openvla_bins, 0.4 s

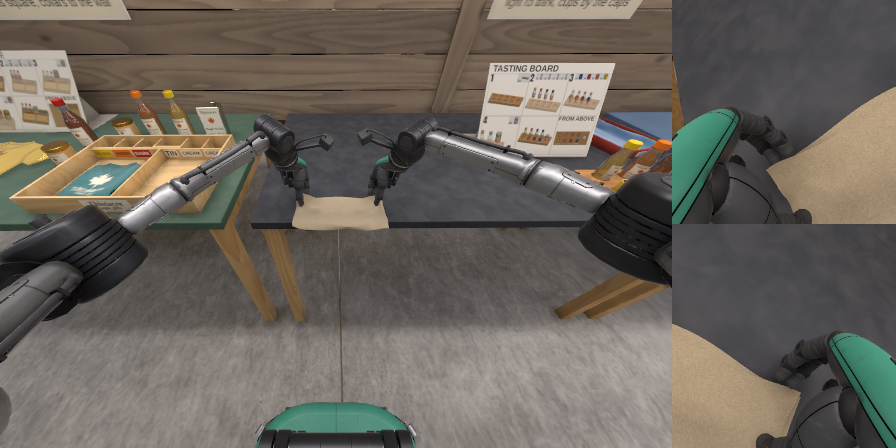R 112 -83 640, -18 80 57, 0 -58 82, 50, tips 15 14 124, 24 79 126, 7 80 126, -10 40 66, -22 40 59. L -96 -80 638, 5 81 58, 0 58 -81, 50, tips 15 -15 124, 24 -79 126, 6 -80 125, -10 -40 66, -21 -39 60. Base. Head 0 38. Camera 447, 0 -68 -73

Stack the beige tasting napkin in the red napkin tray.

128 116 111 134 128 128 135 128 128 128 128 128 128 128 128 128 128 128 128 128 128 128 128 116 111 134 128 128 133 128 128 128 128 128 128 128 128 128 128 128 128 128 128 128 128 128 128 128 128
